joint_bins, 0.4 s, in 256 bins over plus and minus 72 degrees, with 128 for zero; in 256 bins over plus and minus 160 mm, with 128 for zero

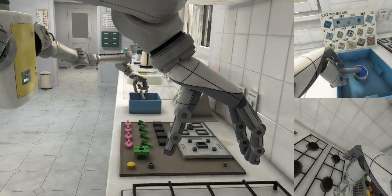R joints 66 108 -70 101 -88 48 -155, 547 -524 303, 0 0 -100, 98 -18 0, 104, tips 9 -10 133, 25 112 135, 6 113 135, -11 113 131. L joints 24 67 -5 47 101 -66 -21, 583 721 89, 6 -46 -88, -99 -14 0, 22, tips 14 -24 134, 16 -78 135, 7 -47 80, -11 -43 72. Torso joints 850. Base. Camera 397 -886 479, 13 96 -25, 99 -13 3

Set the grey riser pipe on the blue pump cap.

128 128 128 128 128 128 128 255 128 128 128 128 128 128 128 128 128 128 128 128 127 128 128 129 128 128 129 49 128 125 128 128 129 128 128 128 128 128 128 128 128 128 128 128
